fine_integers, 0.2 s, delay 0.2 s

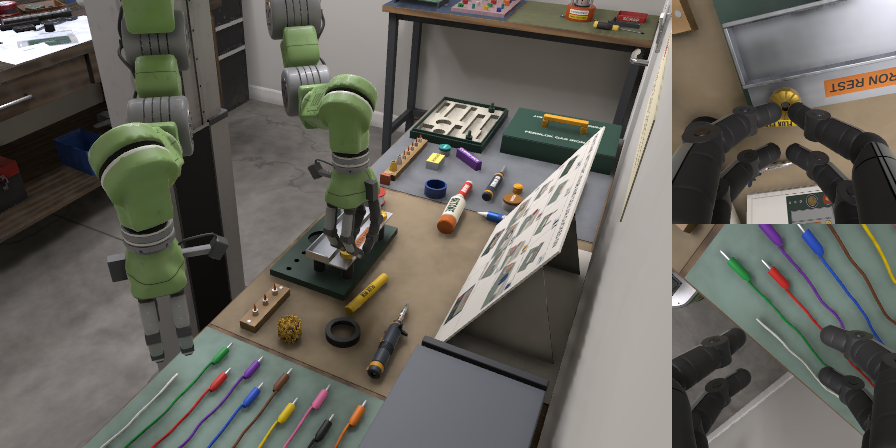R 320 -480 993, 0 0 -100, 75 -66 0, 56, tips 18 -36 147, 18 36 147, -18 36 147, -18 -36 146. L 420 -134 956, 8 -2 -100, 20 98 0, 4, tips 19 10 147, 18 -10 147, -18 -10 147, -18 10 147. Base. Camera 792 -871 1551, -40 73 -56, 87 49 1
31963,-47975,99326,-28630,-12891,-43,5558,1841,-3603,14676,1842,3556,14681,-1842,3621,14653,-1842,-3598,14639,42006,-13444,95574,3151,30448,-143,370,1872,998,14683,1842,-972,14677,-1842,-1008,14693,-1842,961,14690,0,0,0

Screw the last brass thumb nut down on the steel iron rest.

31974,-47981,99315,-28630,-12891,-43,5546,1841,-3537,14681,1842,3545,14688,-1842,3631,14646,-1842,-3559,14713,41582,-11929,95522,-11392,28481,469,383,1809,975,14725,1842,-984,14673,-1842,-1000,14697,-1842,951,14692,-5,-4,1
